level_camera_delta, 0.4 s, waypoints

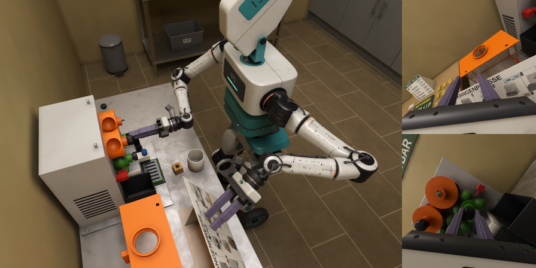R -307 935 811, -93 0 -36, -14 92 36, 33. L 36 841 376, -71 50 -50, -24 50 83, 52. Base. Camera 1190, 0 75 66, 100 0 0

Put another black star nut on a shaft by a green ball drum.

R490500496479500493489 L500500500 B500500500
